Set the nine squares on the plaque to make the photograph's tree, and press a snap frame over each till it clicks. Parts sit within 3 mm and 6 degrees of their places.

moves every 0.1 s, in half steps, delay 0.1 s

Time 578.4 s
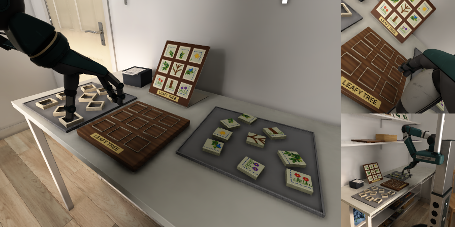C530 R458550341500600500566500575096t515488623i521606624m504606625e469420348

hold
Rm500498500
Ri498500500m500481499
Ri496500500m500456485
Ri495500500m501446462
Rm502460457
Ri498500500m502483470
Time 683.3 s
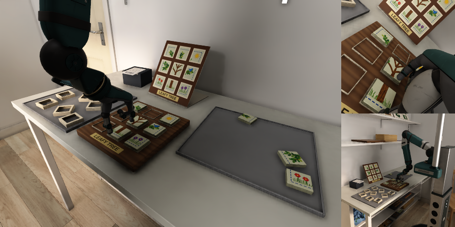C530 R467572359499600501564500577041t515508624i515585625m507543573e461434347

R625474484505540504500
R642482479505542504500
R648490477506542505500
R650498473506540505500
R650500470507538502500
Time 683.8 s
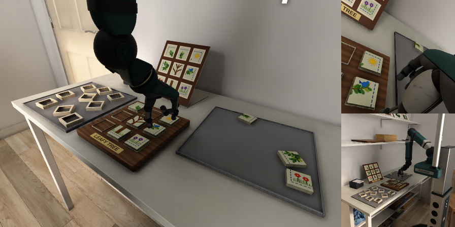C530 R500568356496600508587500550041t515508624i515585625m507543574e472428331

R650500468507536502500
R649500466508536501500
R648500464508534501500
R650502463508532501500
R651508462508530501500
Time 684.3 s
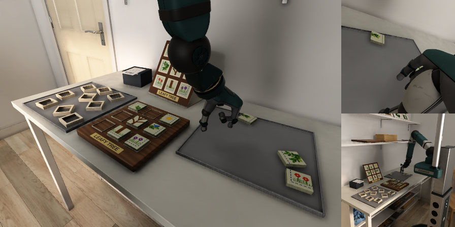C530 R537568349496599516598500521041t515508624i515585625m507543574e483433319

R651514462509528498500
R650526460509528498500
R643538461509526498500
R619548466509520498500
R588550474506514498500
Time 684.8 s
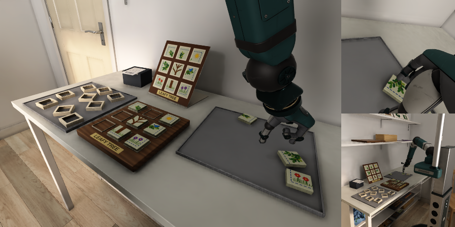C530 R575574340500597525600501496041t515508624i515585625m507543574e494450310

R546534485503508498500
R517514492
hold
hold
hold
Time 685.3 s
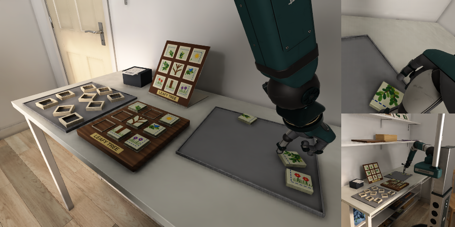C530 R583579338502596526600500491041t515508624i515585625m507543574e497463308

hold
R498510501502500499500t500504500i500495500
R498520501502502499500
R500524500t500504500i500495500
R502520499t500504500i500495500
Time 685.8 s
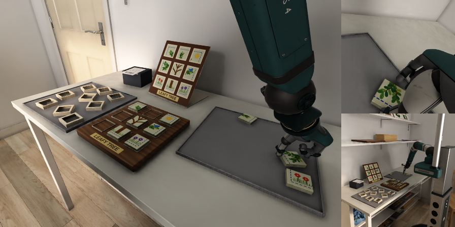C530 R583582338503596527600500491036t515511624i515581625m507543574e498464308

R499512498i500495500
Rt500504500i500495500
R500500500t500499500i500499500
R500500500502502499500t501504500i501496500m500500499
R499502498512514499500m500500497
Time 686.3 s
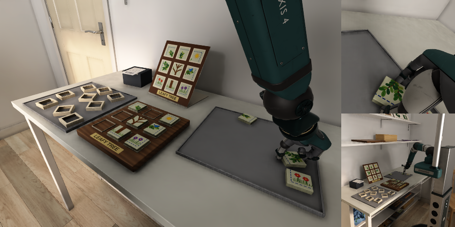C530 R583584337503596527600500491032t515513624i515576625m507543574e498467308

R498502497525528496500t501506499i501495499
R495504494542542489500i500495499m500500497
R494506492554548482500m500500497
R492506493553542481500t500505500m500500497
R494506495542530483500
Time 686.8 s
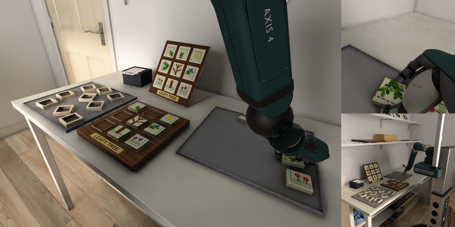C530 R583584337523582552592499461030t515515624i515576625m507543569e498468307

R495504496523516490500
R499502498509506496500
hold
hold
Rt500504500i501496500m500500499
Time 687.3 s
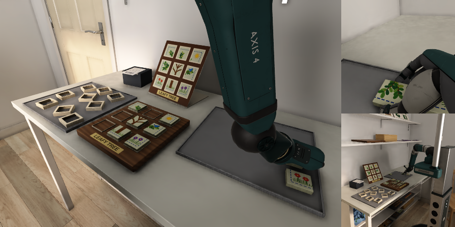C530 R583584337534572561587500451030t515514624i515576625m507543568e498471307

R500502500t500501500i500499500
Rt500499500i500501500m500500501
R500500500t500497500i500503500m500500501
R500494500t500495500i500505500
R500488500496498501500t500492500i500509500m500500503
R501478502485490506500t500496500i500507500m500500504
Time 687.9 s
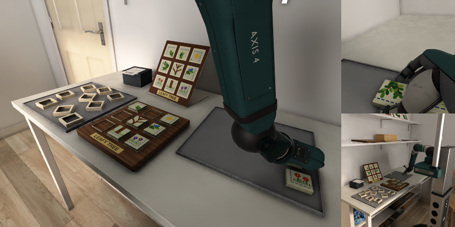C530 R583584337534572561587500451035t515512624i515579625m507543568e498471307

R504474505468478514500t500499500m500500504
R509476508450462520500i500501500m500500503
R508484511437444519500
R507490512432432513500
R505492514434422505500
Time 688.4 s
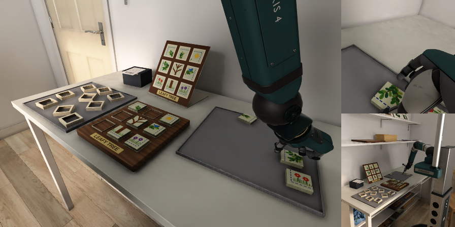C530 R583580337511591539597499476042t515508624i515586625m507543574e498463307

R500496513435418496500
R497498512439416488500
R496500511443416477500
R493502510444418469500
R489504508448422457500
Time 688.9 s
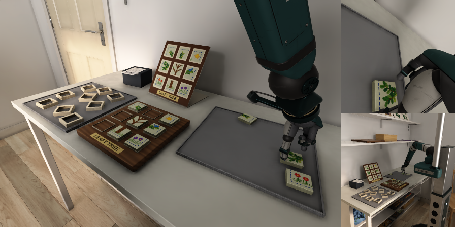C530 R583579338508599487588499547041t515508624i515586625m507543574e497464311

R486506505451430451500
R487508502461448454500
R491506502471464462500
R496504501485482476500
hold
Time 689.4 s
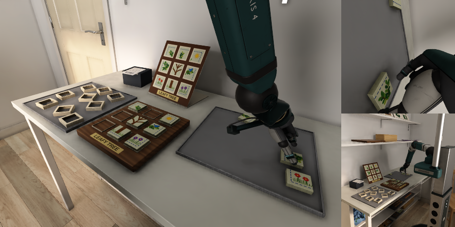C530 R582580339555577467551500586041t515508624i515586625m507543574e496463314

hold
R500500500500500500500
Rt500504500i500495500
R500508500
R503516500499500498500t500504500i500495500
R503522500t500504500i500495500
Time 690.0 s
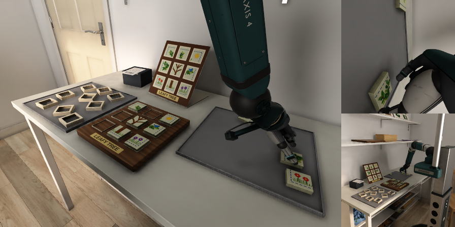C530 R582580339559574467548500588037t515511625i515582625m507543574e496464314

R500520500i500495500
R500512500t500503500i500495500
Rt500504500i500495500
R500502500500500500500t500502500i500498500
R500500500501502502500t501504499i501496499m500500498
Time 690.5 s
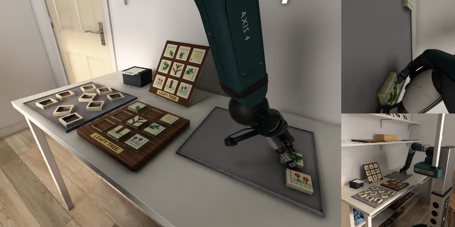C530 R583584339560573467548500588031t515514625i515576626m507543574e496468314

R503498500509512516500m500500497
R507496500521526532500t501505499i501494499m500500497
R510494497536546545500i500495500m500500497
R512494496545564551500
R511494494553576548500t500505500m500500497
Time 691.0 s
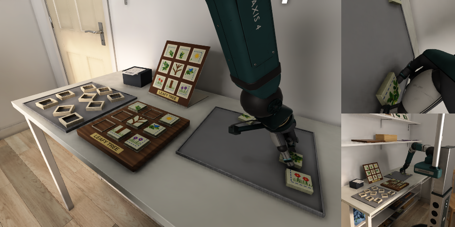C530 R583584339539587470563499578030t515515624i515576625m507543570e496467313

R508496494556582538500
R507498492558584527500
R504500489559582519500
R500500490550570510500
R500500493540552503500
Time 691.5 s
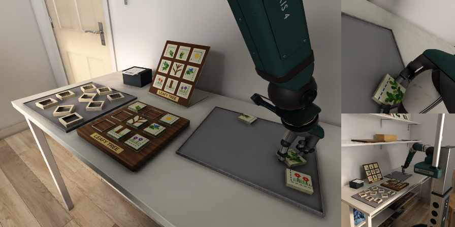C530 R584584339499600508599499516030t515515624i515576626m507543567e497468310

R499502496522528499500
R500502497507510500500
hold
hold
R500484500
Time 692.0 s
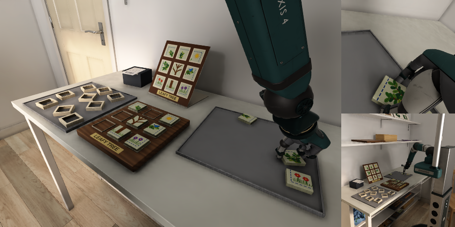C530 R584584338502596526600500492030t515515624i515576626m507543567e498467308

R494466502
R468444514500496500500
R433434527498490501500
R394436542494482502500
R365448553492478503500
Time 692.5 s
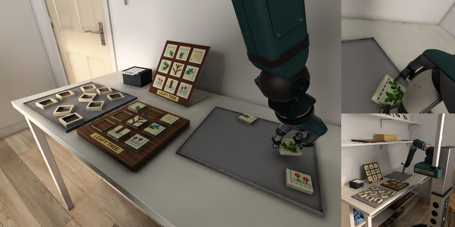C530 R577574341502597526600500495030t515515624i515576626m507543567e495455310

R351468558494474505500
R348486561494472505500
R347496562492470503500
R346500565494468502500
R346500565494466502500
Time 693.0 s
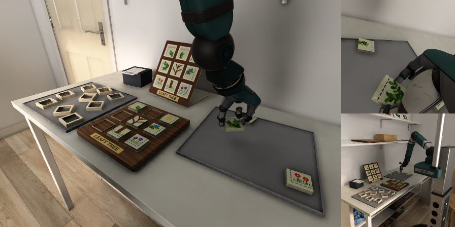C530 R541566354495598520598502517030t515515624i515576626m507543567e484435320

R346502565492464503500
R348502564494462502500
R348502564494462502500
R348504564494458502500
R349508562493456500500
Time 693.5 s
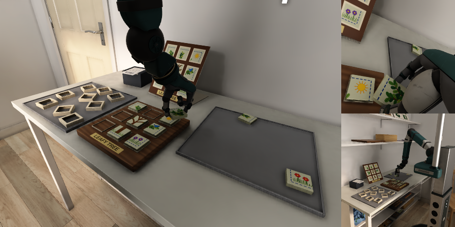C530 R503566369489599512588504547030t515515624i515576626m507543567e471428333

R351518561494456499500
R354526559494456499500
R374532549496462501500
R404532539497470500500
R444522525
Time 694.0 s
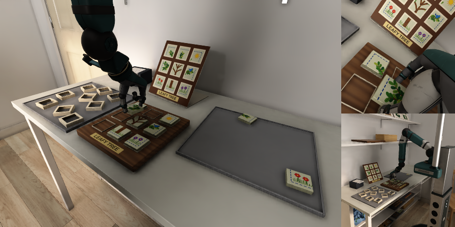C530 R469571382488599502565507575030t515515624i515576626m507543567e454430349

R474510512500494500500
hold
hold
R497500500500500500500
hold
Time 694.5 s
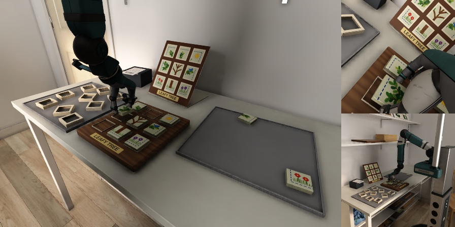C530 R462574385488599501559507580030t515515624i515576626m507543567e450432353

R498504501501500502500
R492510503502502503500
R491514504
R495518504
R498516501
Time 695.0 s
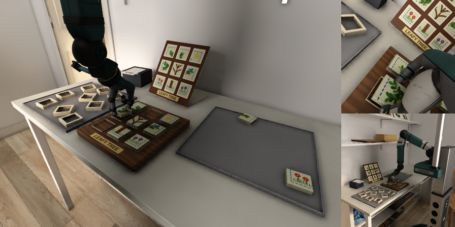C530 R460576386486599502560507580030t515515624i515576626m507543567e450434354

R500512500
R500506503
R499504506
R499502506504500499500
R500504500508500497500
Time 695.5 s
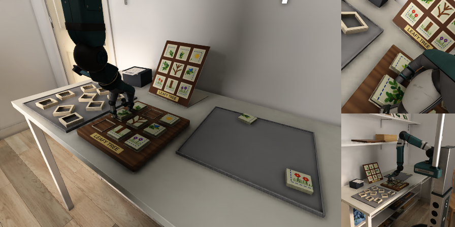C530 R460579386486599502560507580030t515515624i515576626m507543567e450437355

R498504497509500496500
R499504496509500496500
hold
hold
hold
